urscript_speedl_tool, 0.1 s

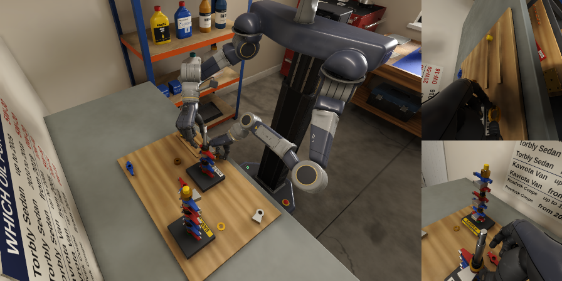R -33 584 568, 36 91 -20, -49 0 -87, 24, tips 15 20 124, 15 74 125, 6 43 74, -10 40 65, -21 39 59. L 33 775 642, -15 91 -38, 93 0 -37, 12, tips 17 -27 107, 17 -65 108, 7 -44 66, -9 -41 59, -21 -41 53. Base. Camera 808, 1 72 70, 100 -1 0

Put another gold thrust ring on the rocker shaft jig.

speedl(in_tool([-0.050, 0.043, 0.004, 0.31, -0.26, -0.59]), a=5) # right
rq_move(191) # right
set_thumb([0.000, 0.000, 0.000]) # right
set_index([0.000, 0.000, 0.000]) # right
set_middle([0.000, 0.000, 0.000]) # right
set_ring([0.000, 0.000, 0.000]) # right
set_little([0.000, 0.000, 0.000]) # right
speedl(in_tool([-0.089, 0.123, -0.039, -0.21, 0.01, -0.53]), a=5) # left
rq_move(232) # left
set_thumb([-0.002, 0.018, 0.001]) # left
set_index([0.000, 0.000, 0.000]) # left
set_middle([0.000, 0.000, 0.000]) # left
set_ring([-0.009, -0.006, 0.011]) # left
set_little([-0.004, 0.003, 0.013]) # left
set_base([0.000, 0.000, 0.00])
